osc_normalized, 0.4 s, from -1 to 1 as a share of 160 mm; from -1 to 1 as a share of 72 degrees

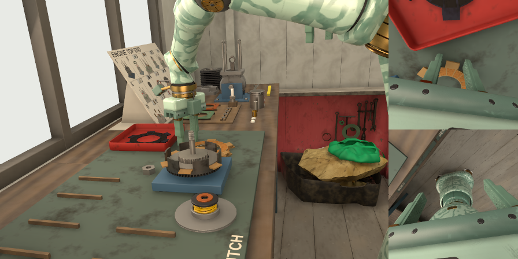R 407 -64 1023, 0 0 -100, 0 -100 0, 110. L 572 339 790, 0 1 -100, 2 -100 -1, 40. Base. Camera -60 895 1081, 70 -65 -30, -69 -72 -7

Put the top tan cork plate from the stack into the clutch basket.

[0.000, 0.000, 0.000, 0.000, 0.000, 0.000, -1.00, -0.004, 0.001, -0.004, 0.000, 0.000, 0.000, 1.00, 0.000, 0.000, 0.000]
